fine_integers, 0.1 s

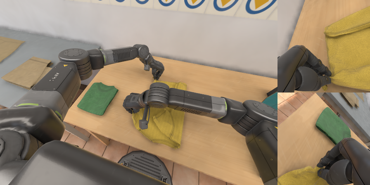R 311 138 72, 10 0 -100, 3 100 0, 0, tips 13 41 124, 21 52 126, 1 50 126, -13 47 122, -27 49 109. L 600 81 47, 1 -1 -100, -44 90 -1, 0, tips 15 -40 126, 22 -51 126, 3 -48 125, -13 -47 122, -28 -49 109. Base. Head 18 51. Camera 88 26 566, 56 20 -80, 32 -95 -1
31121,13798,7167,509,30446,47,0,1323,4073,12443,2081,5242,12614,133,5026,12631,-1253,4732,12185,-2722,4854,10903,60023,8075,4707,-7128,30547,-115,0,1492,-3990,12559,2238,-5109,12591,259,-4777,12498,-1270,-4672,12176,-2804,-4876,10948,0,0,0,3221,8884

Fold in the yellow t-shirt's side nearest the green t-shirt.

31035,14664,6061,504,30568,23,0,1926,7275,10832,1955,3257,11726,457,3945,12050,-1250,4723,12184,-2710,4931,10902,60022,8537,4176,-7090,30390,-100,0,1912,-7519,10815,1844,-3134,11727,462,-4014,12106,-1269,-4744,12174,-2791,-4927,10946,-6,-4,0,3221,8884
